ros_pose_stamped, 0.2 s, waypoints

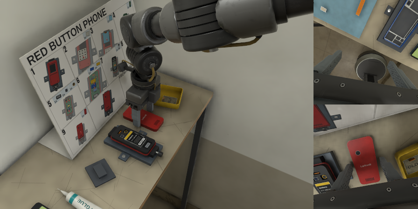R 564 -388 21, 0 0 -100, -24 -97 0, 66. L 571 225 117, 0 0 -100, 0 -100 0, 110. Base. Camera 386 209 654, 17 -71 -69, -96 -26 4
right_pose: {position: {x: 0.5644, y: -0.3883, z: 0.0209}, orientation: {x: 0.993, y: -0.121, z: -0.001, w: 0.000}}
right_gripper: {position: 0.0659}
left_pose: {position: {x: 0.5707, y: 0.2249, z: 0.1172}, orientation: {x: -1.000, y: 0.000, z: 0.000, w: 0.000}}
left_gripper: {position: 0.1100}
base: {forward: 0.0000, left: 0.0000, turn_left: 0.000}

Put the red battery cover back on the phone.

right_pose: {position: {x: 0.5645, y: -0.3883, z: 0.0147}, orientation: {x: 0.993, y: -0.121, z: 0.000, w: 0.001}}
left_pose: {position: {x: 0.5705, y: 0.2251, z: 0.1171}, orientation: {x: -1.000, y: 0.000, z: 0.000, w: 0.000}}
base: {forward: 0.0002, left: 0.0000, turn_left: 0.000}
